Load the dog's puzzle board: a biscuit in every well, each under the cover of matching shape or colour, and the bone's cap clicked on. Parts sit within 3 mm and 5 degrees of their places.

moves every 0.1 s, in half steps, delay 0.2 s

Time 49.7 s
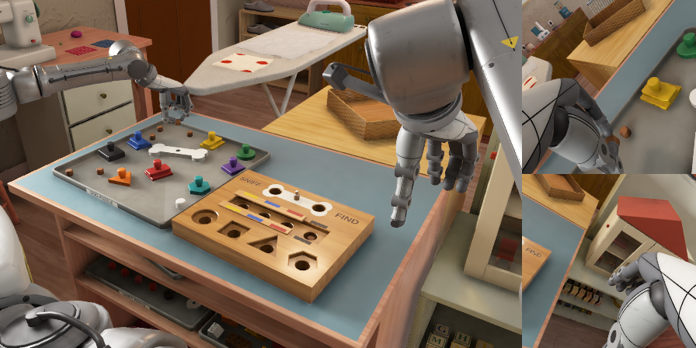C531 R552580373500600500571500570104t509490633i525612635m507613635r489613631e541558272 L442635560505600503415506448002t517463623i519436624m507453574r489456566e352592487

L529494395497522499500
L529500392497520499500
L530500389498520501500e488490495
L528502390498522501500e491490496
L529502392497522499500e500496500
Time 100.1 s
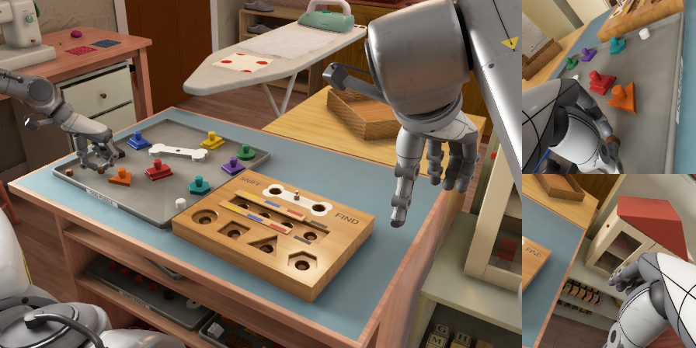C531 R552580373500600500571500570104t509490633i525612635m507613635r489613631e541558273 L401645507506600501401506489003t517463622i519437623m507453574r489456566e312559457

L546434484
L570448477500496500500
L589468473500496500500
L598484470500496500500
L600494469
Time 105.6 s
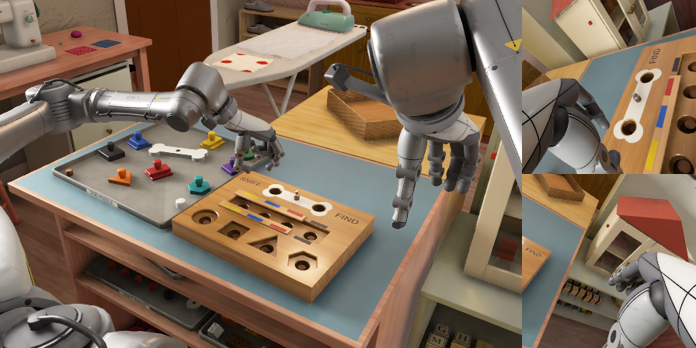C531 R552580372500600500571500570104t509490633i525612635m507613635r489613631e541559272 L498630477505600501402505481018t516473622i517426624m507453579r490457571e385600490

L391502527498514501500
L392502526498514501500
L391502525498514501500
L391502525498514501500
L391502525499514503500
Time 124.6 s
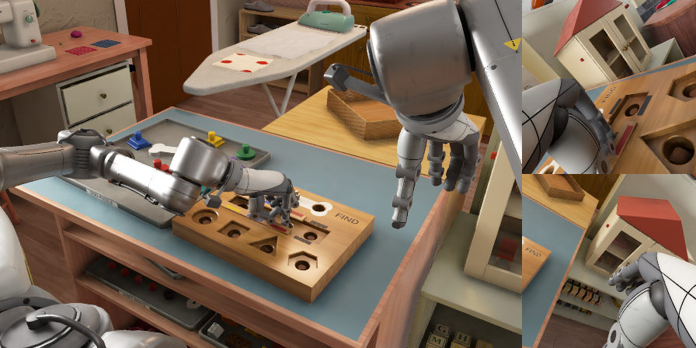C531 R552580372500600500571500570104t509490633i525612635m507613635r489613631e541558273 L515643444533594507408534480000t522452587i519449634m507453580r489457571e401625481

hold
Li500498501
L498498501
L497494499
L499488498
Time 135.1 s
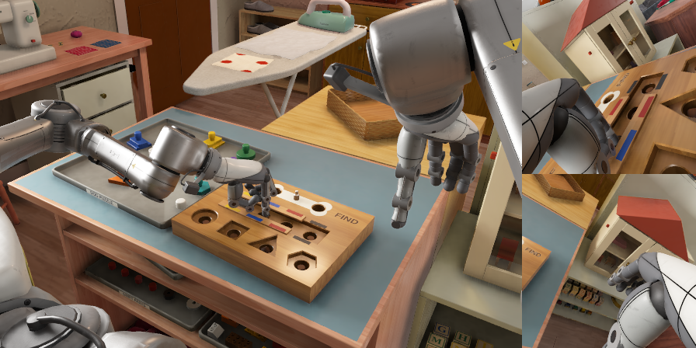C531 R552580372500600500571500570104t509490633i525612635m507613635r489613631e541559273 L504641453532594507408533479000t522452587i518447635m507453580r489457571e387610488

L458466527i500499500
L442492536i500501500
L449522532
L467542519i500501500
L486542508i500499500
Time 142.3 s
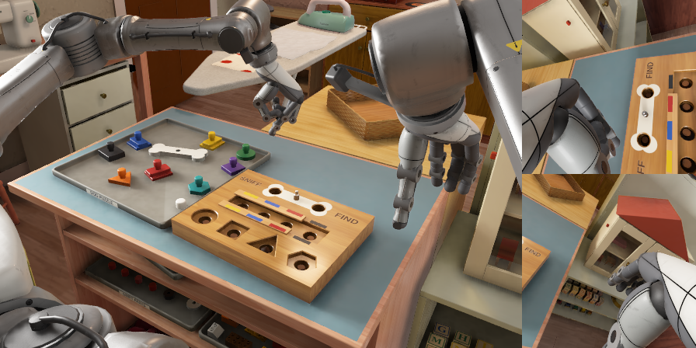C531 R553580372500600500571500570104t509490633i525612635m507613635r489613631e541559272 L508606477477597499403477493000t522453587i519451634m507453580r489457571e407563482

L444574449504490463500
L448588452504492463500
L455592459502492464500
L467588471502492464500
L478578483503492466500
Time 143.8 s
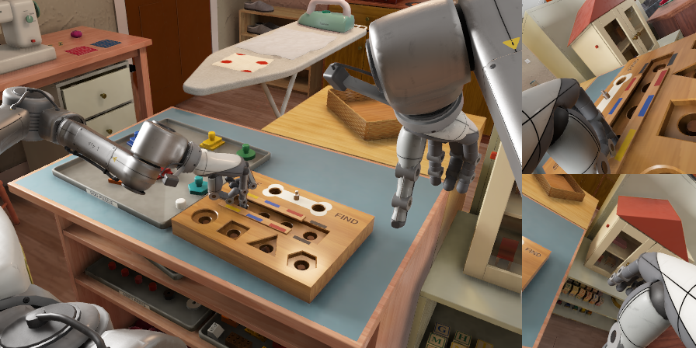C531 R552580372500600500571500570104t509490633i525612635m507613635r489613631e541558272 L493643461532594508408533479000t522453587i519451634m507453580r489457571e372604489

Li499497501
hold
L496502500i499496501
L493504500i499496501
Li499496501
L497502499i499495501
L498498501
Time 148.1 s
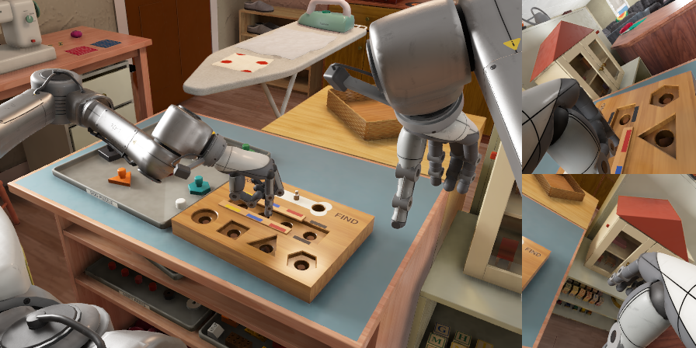C531 R552580372500600500571500570104t509490633i525612635m507613635r489613631e541558272 L506632438530596499405530509000t522452587i519448635m507453580r489457571e391593489

L503530466498534504500
L499528482499524503500
L497522495500512500500
L497520499
L498520501
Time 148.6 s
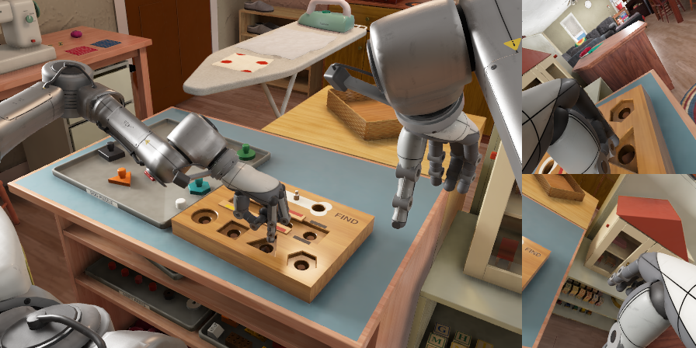C531 R552580372500600500571500570104t509490633i525612635m507613635r489613631e541558273 L507638426524597490411526537000t522452587i519448635m507453580r489457571e398588488

L498516501
L497510499
L496504500
L494504501i500501500
L492502502i500499500
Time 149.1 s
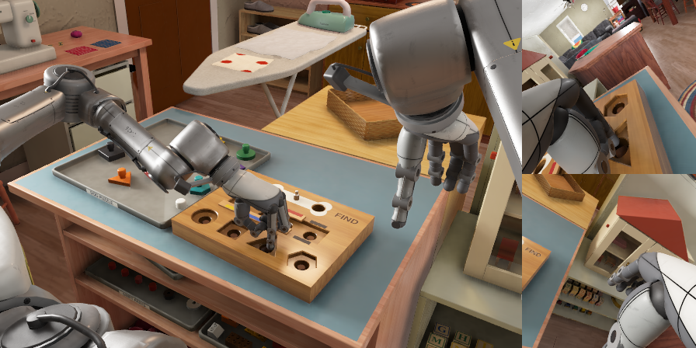C531 R552580372500600500571500570104t509490633i525612635m507613635r489613631e541558272 L507641426524596490412526538000t522452587i519449634m507453580r489457571e398591488

hold
L494500501
L494500501i500498501
L492500502
L492500502
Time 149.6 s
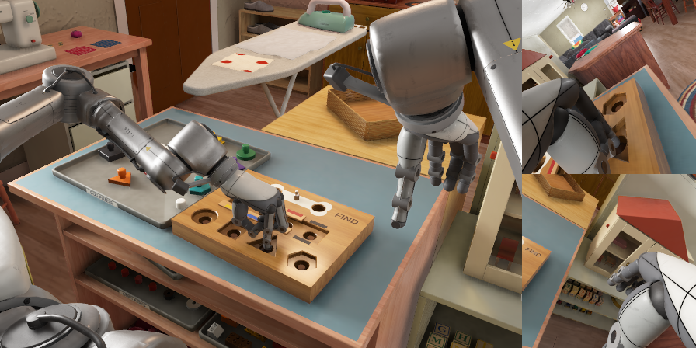C531 R552580372500600500571500570104t509490633i525612635m507613635r489613631e541558272 L506642426524597490411526538000t522453587i519450634m507453580r489457571e397591488

L492502502
L494504501
L494504501
hold
hold
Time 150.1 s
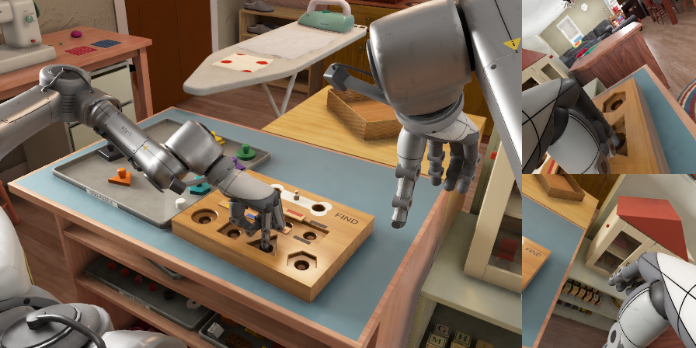C531 R552580372500600500571500570104t509490633i525612635m507613635r489613631e541558272 L505642427524596490411526538000t522452587i519449634m507453580r489457571e395591489

hold
L497494499
L497486499
L497480499
L497472499
L497456499500498504500e505440497
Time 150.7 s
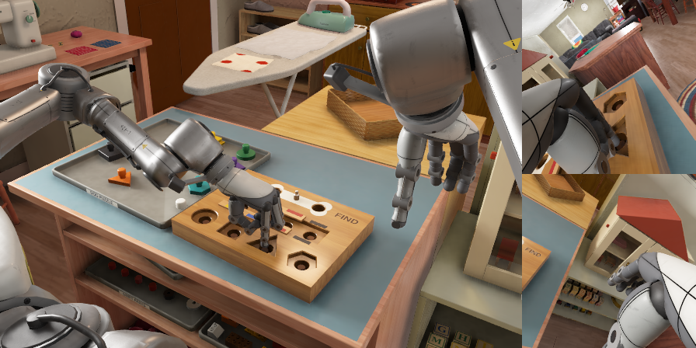C531 R552580372500600500571500570104t509490633i525612635m507613635r489613631e541558272 L504640427524596490411526538000t522452587i519449634m507453580r489457571e395589489

L498438501501496509500e509418492
L501420506503490512500e511398484
L502410515504486519500e511384475
L505408532504482523500
L507414547504482523500
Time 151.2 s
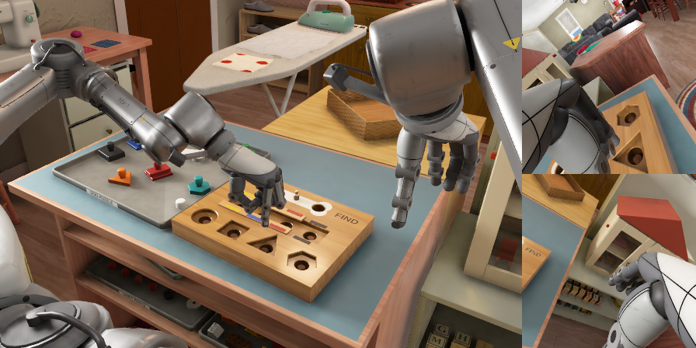C531 R552580372500600500571500570104t509490633i525612635m507613635r489613631e541558272 L504627428519598491409521535000t522452587i519449634m507453580r489457571e396574487

L508434565505482520500
L508450581505482520500
L510472592504484523500
L510488596504484523500
L511498598504482523500
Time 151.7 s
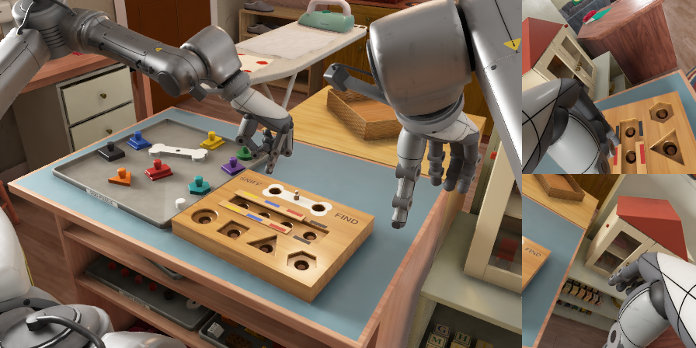C531 R552580372500600500571500570104t509490633i525612635m507613635r489613631e541559273 L506606443500600496402501520000t522452587i519448634m507453580r489457571e398553481

L511502598506482522500e539496487
L510504592506482522500e545496485
L509504583505482520500e548500483
L506506566506486518500
L502506547505490513500
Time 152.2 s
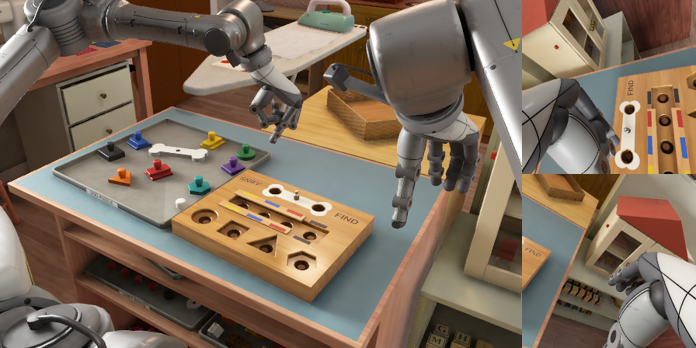C531 R552580372500600500571500570104t509490633i525612635m507613635r489613631e541558272 L509604468480598497402480504000t522452587i519448635m507453580r489457571e406551478

L501504525
hold
hold
hold
L489510493502496492500
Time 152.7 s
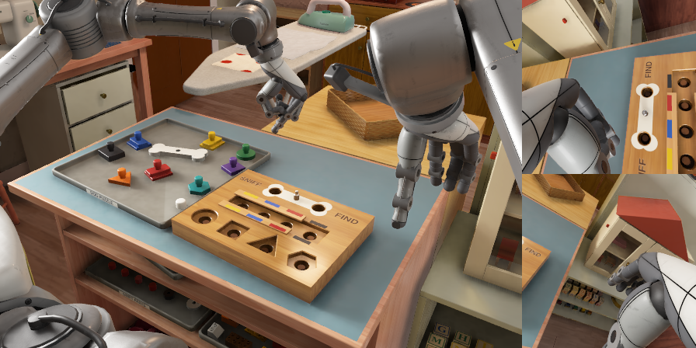C531 R552580372500600500571500570104t509490633i525612635m507613635r489613631e541559272 L510604479471596497404471496000t522452587i519448635m507453580r489457571e412552475

L476520484503494482500
L461532474506492471500
L451544464505490465500
L445560454504490463500
L443574450505492465500
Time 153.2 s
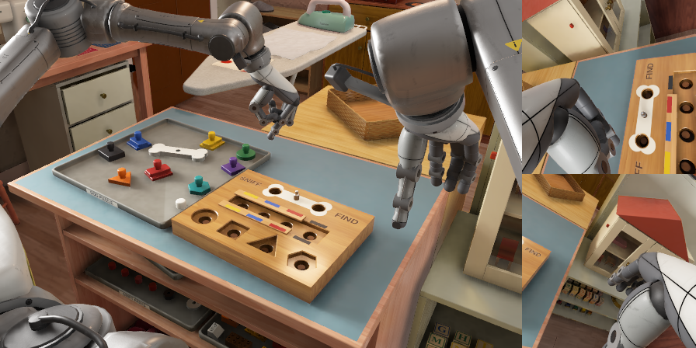C531 R552580372500600500571500570104t509490633i525612635m507613635r489613631e541559272 L506608476483598500402483491000t522452587i519448635m507453580r489457571e401552479

L448586452504492463500
L456592461504492463500
L468588473504492463500
L479576484503492466500
L489560493500494477500
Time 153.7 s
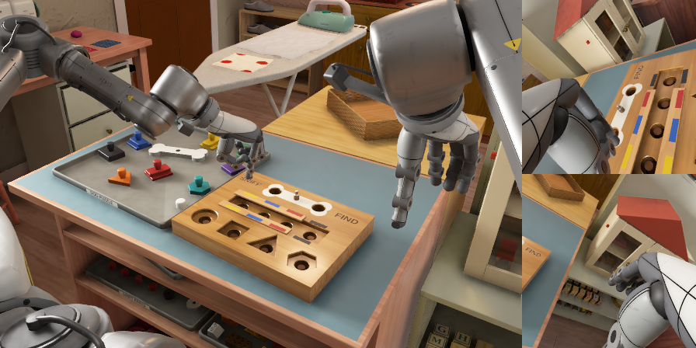C531 R552580372500600500571500570104t509490633i525612635m507613635r489613631e541559272 L494630463519598506404520483000t522452587i519448635m507453580r489457571e376576489

L496542500
L501528502501498497500
L502520503
L501514502
L498508501e504496502
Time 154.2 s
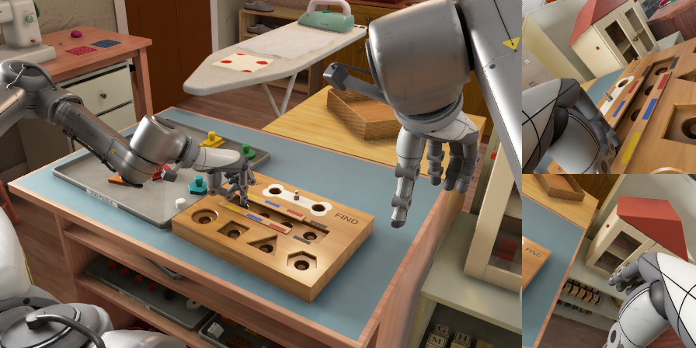C531 R552580372500600500571500570104t509490633i525612635m507613635r489613631e541559273 L493641462532594507408533480000t522452587i519448635m507453580r489457571e373590490

hold
hold
L499504498i499500500
hold
hold
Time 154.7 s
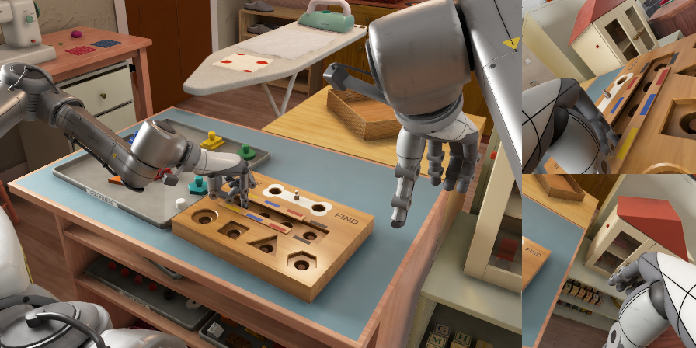C531 R552580372500600500571500570104t509490633i525612635m507613635r489613631e541558272 L493643462533594507408533479000t522452587i519448634m507453580r489457571e373591490

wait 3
L495504499
L491504496
L492502495
hold
L497498499
L497492499
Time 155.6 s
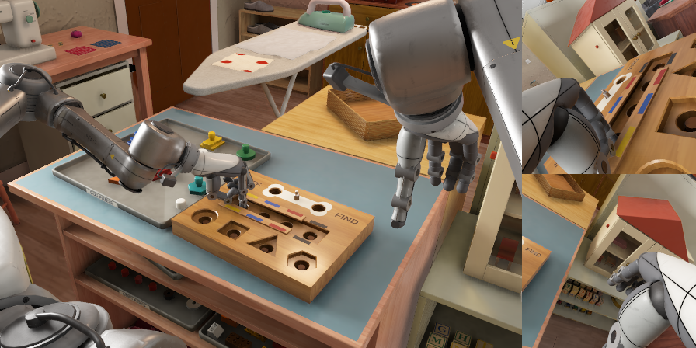C531 R552580372500600500571500570104t509490633i525612635m507613635r489613631e541558272 L492643461533594507408533479000t522452587i518448635m507453580r489457571e372592490

L497480499
L500468496
L506460475501500497500
L515458451
L526470422501500495500e564492499
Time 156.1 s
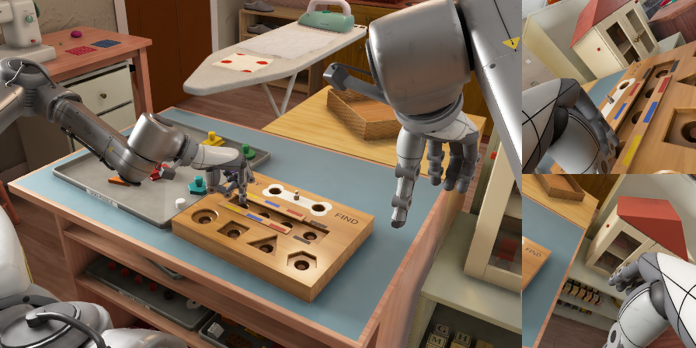C531 R552580372500600500571500570104t509490633i525612635m507613635r489613631e541558272 L492638461533594508408534479000t522452587i519448635m507453580r489457571e372589490

L533486402503500494500
L535500394501500495500
L534510396500500493500
L526526415502500492500e585546482
L518538436502500492500e564544483
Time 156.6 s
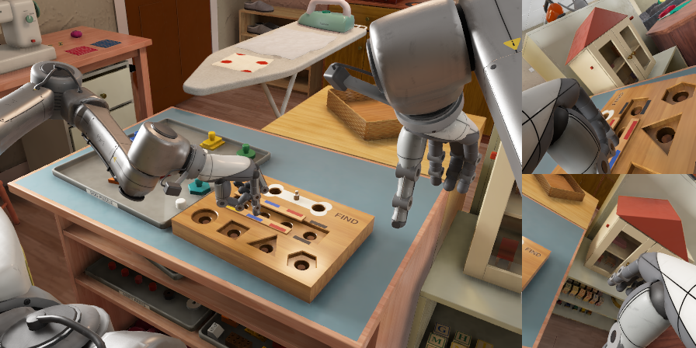C531 R552580372500600500571500570104t509490633i525612635m507613635r489613631e541559273 L500632438537592509410538480000t522452587i519448635m507453580r489457571e390590489

L508540467e534542487
L501536490e507530496
L496524500
L494520501
L497512502
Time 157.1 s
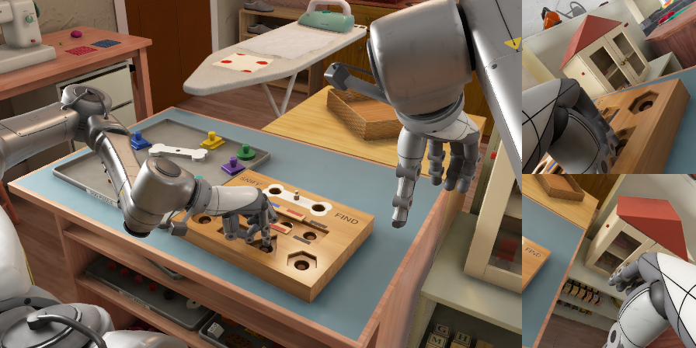C531 R552580372500600500571500570104t509490633i525612635m507613635r489613631e541558273 L504641426541591510412542480000t522452587i519448635m507453580r489457571e405602485

L498508501
hold
hold
L499504498
L501504497
L502504499
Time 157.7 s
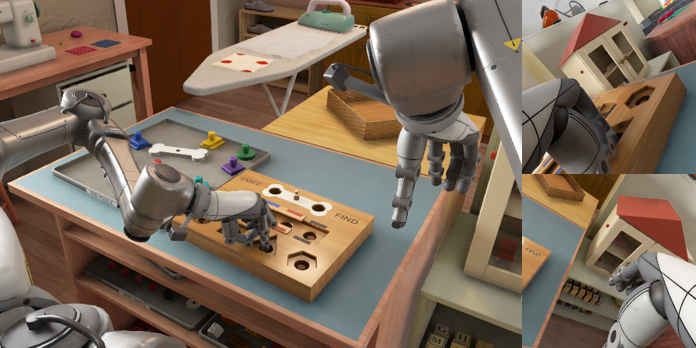C531 R552580372500600500571500570104t509490633i525612635m507613635r489613631e541558272 L504643427541591510412542480000t522452587i518448635m507453580r489457571e404604485

L500502500
L498498501
L497492499i500501500
L497484499
L497472499
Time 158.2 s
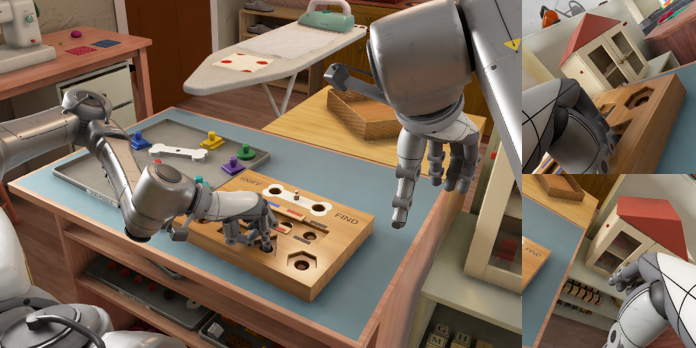C531 R552580372500600500571500570104t509490633i525612635m507613635r489613631e541558273 L505643426541591510412542480000t522452587i519448635m507453580r489457571e405604485

L498454501499502503500i500499500
Re502500503 L499436503500502507500e502424503
L502416508497504515500e499388503
L503404517497506523500i500501500e489366497
L504404530496506528500i500502500e480358489
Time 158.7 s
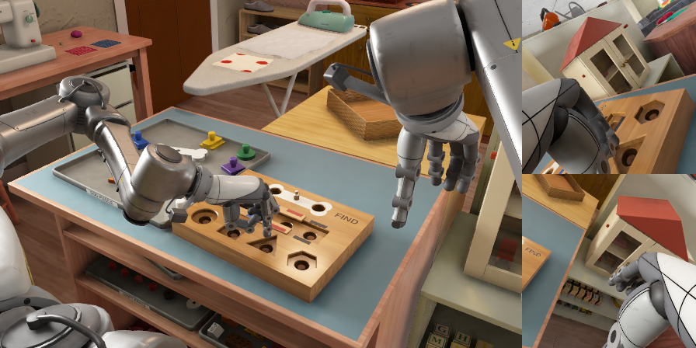C531 R552580372500600500571500570104t509490633i525612635m507613635r489613631e541558272 L505633427539592509410540481000t522452587i519449634m507453580r489457571e405594486

L504412546497506530500i500501500e472374484
L507424568497506530500i500499500
L508446584494506529500
L510468596494506529500
L511486601496506528500
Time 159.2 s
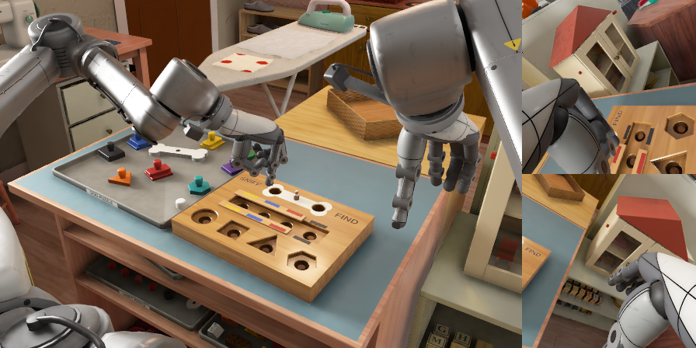C531 R552580372500600500571500570104t509490633i525612635m507613635r489613631e541558273 L506609437515599505402516485000t522452587i519449634m507453580r489457571e400562483

L512496602496506528500i500498501
L511500601497506530500
L509502594498506529500
L509504583497506527500
L505504564499506522500
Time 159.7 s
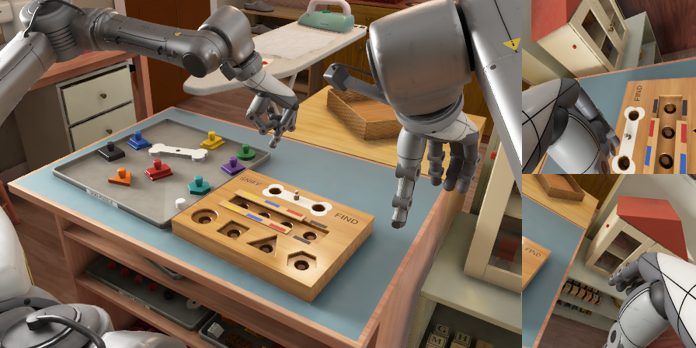C531 R552580372500600500571500570104t509490633i525612635m507613635r489613631e541558273 L509604464489599499401488491000t522453587i519449634m507453580r489457571e402555480

L503504545500504516500
L500502523501502509500
Le514492492
hold
hold
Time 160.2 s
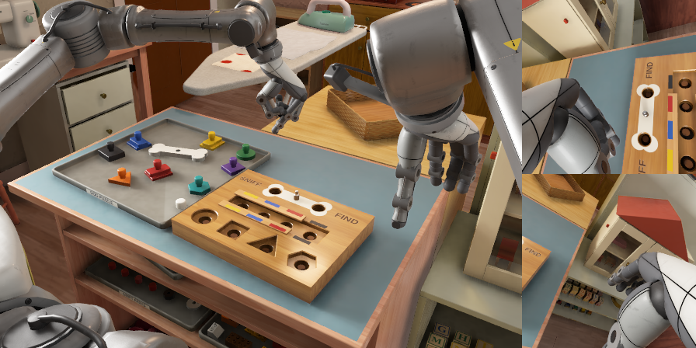C531 R552580372500600500571500570104t509490633i525612635m507613635r489613631e541558272 L510605479471596497404471496000t522452587i519449634m507453580r489457571e412557478

hold
hold
Lt500500502i499496501
Lt498501519i497482504
Lt493519541i497460504
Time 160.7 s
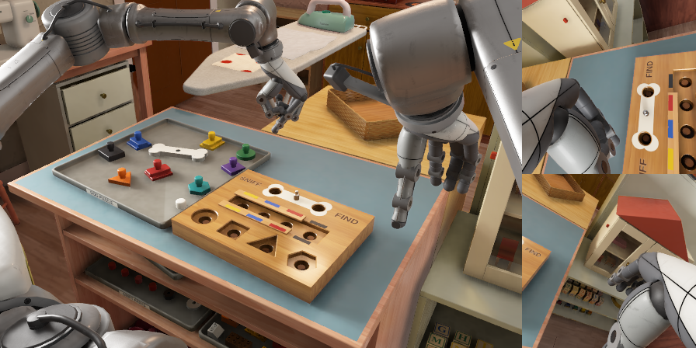C531 R552580372500600500571500570104t509490633i525612635m507613635r489613631e541558272 L510605479471596498404471495000t522452587i519449634m507453580r489457571e412556477

Lt489543543i498453501
Lt489553525i500458496
hold
Lt497518498
Lt499506498
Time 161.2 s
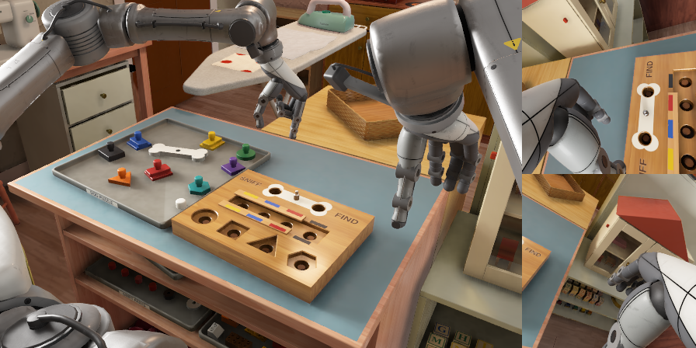C531 R552580372500600500571500570104t509490633i525612635m507613635r489613631e541558272 L510605479471596498404471495049t512491635i516400638m507453580r489457571e412556477

hold
L493502504502496499500t501496500i500504501
L486504515503490498500t501492501i500507501
L477508532504482495500t502490501i500510501
L468512549504476491500t502490500i500510500
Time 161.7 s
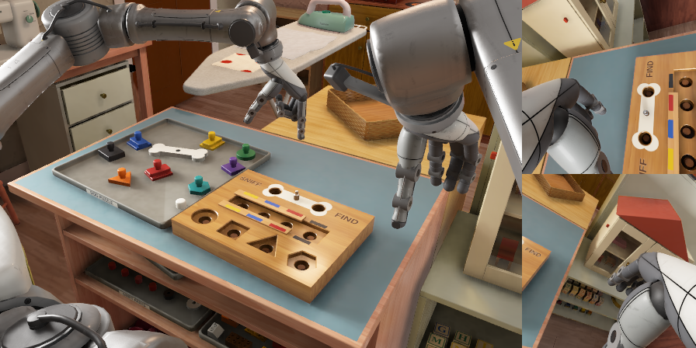C531 R552580372500600500571500570104t509490633i525612635m507613635r489613631e541558272 L510605480471596498404471494071t509508633i516389635m507453580r489457571e412556477

L457516565506472490500t502490500i500510500
L449518579507470491500t502490500i500510500
L446520585507470491500t502490500i500510500
L444522586506470490500t502489500i500510500e444508515
L442524587506472490500t502490500i500510500
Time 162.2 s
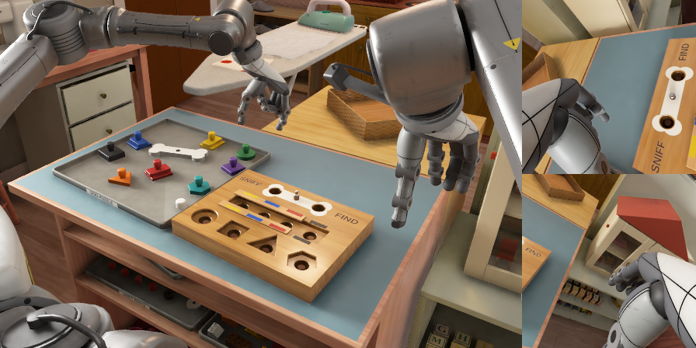C531 R552580372500600500571500570104t509490633i525612635m507613635r489613631e541558272 L501608494478598497407478472046t512492634i516406636m507453580r489457571e400557482

L444524586507472491500t502491500i500505500
L444528586507470491500t500499500i500505500
L446528585507470491500t500500501i500504500
L445532584507472491500t500499500e465516507
L447534583508472490500i500504499
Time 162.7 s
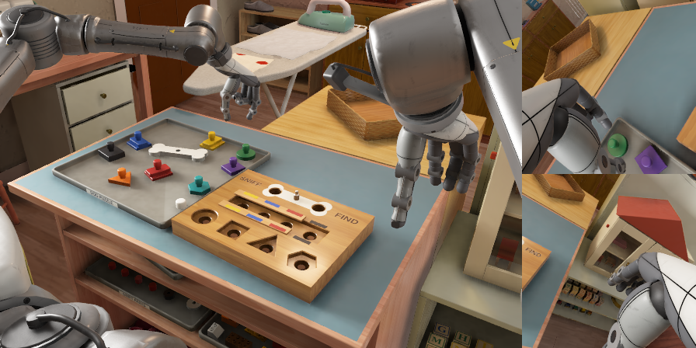C531 R552580372500600500571500570104t509490633i525612635m507613635r489613631e541558272 L487614518488599497417488446026t514478634i517419636m507453580r489457571e385561486

L448538582508470490500i499501500
L449544579507470491500t500499500
L455548569507470491500i500499500
L464548554507470491500
L477542532507474491500
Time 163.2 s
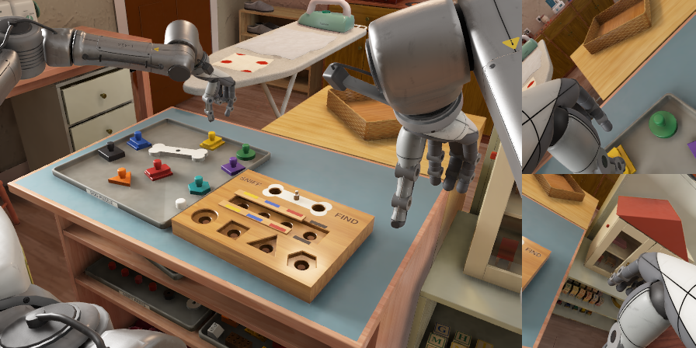C531 R552580372500600500571500570104t509490633i525612635m507613635r489613631e541558272 L472625543497600501436499423024t514477634i516422636m507453580r489457571e374569488

L488534514505480492500e499514503
L495522503504488495500
hold
L499502498
hold
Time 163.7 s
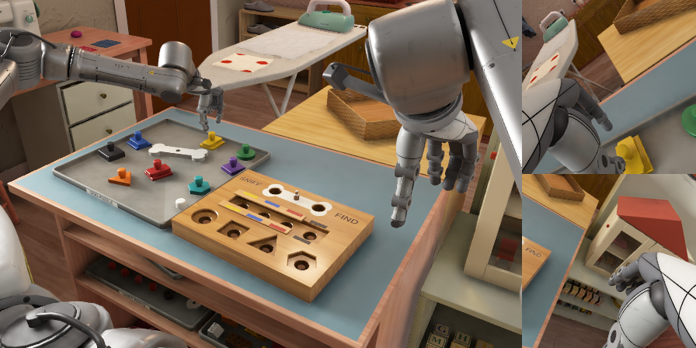C531 R552580372500600500571500570104t509490633i525612635m507613635r489613631e541558272 L468634549503600504451505413023t514477634i517422635m507453580r489457571e373573489

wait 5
L498518497t501496500i500503500
L496534498t501495500i500505500
L495540499t501495500
L497534499t501496500i500505500
L499524498t500501500i500501500
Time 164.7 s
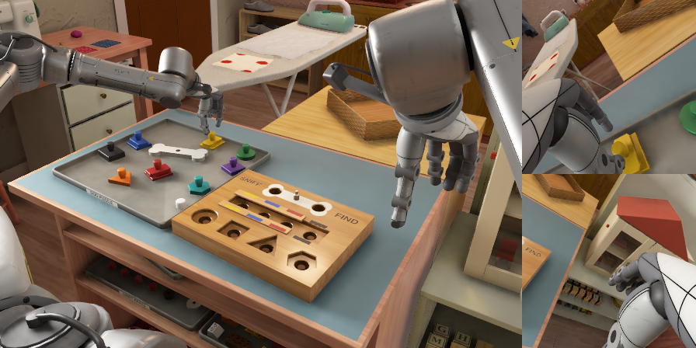C531 R552580372500600500571500570104t509490633i525612635m507613635r489613631e541558272 L468637549503600505451505413019t515474634i517424635m507453580r489457571e372575489

L499514498t500496499i500504499m500500499r500499499
L497506499t500499500i499501500m500499500r501500500
hold
Lt500498500i500503500m500500499r500500499
Lt500497499i501505499m500500497r500500497
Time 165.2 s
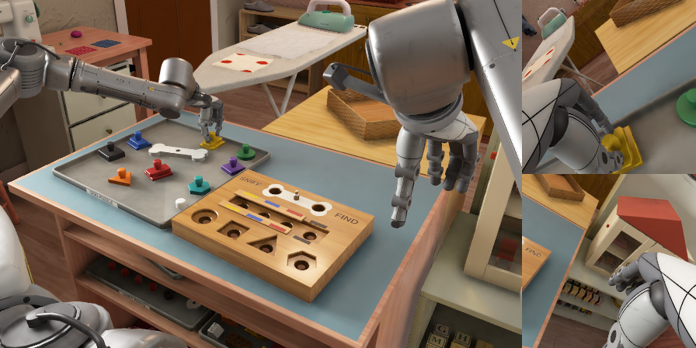C531 R552580372500600500571500570104t509490633i525612635m507613635r489613631e541558272 L468642549503600505451505413013t515470634i516428635m507453580r490457571e373578489

Lt500495499i501506499m500500496r500500497
Lt500495499i500505499m500500497r500500497
Lt500496499m500500497r500500497
Lt500496499m500500497r500500497
Lt500496499i501504499m500500497r500499497
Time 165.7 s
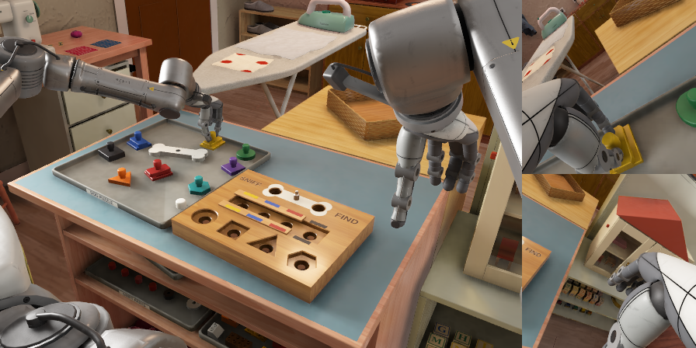C531 R552580372500600500571500570104t509490633i525612635m507613635r489613631e541558272 L468643549503600505451505413007t516466633i517433635m507453575r489457567e373578489

Lt500496500m500500497
L499498498t500496500r500499498
L499492498t500496499r500499499
L499484498t500495499i500505499
L498464497500504500500
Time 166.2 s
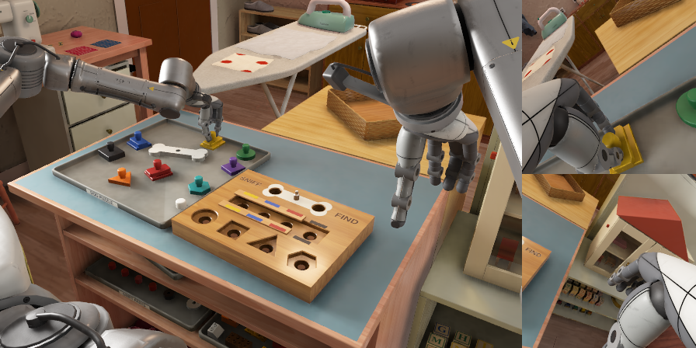C531 R552580372500600500571500570104t509490633i525612635m507613635r489613631e541558272 L468642549503600505451505413007t516466634i517433635m507453571r489455563e373578489

L502444492500510500500
L515434466500520500500e499462494
L529436439500530500500e500460493
L542452417500534500500t500495499i501506499e503470494
L550472403500536500500t500494499e510482497
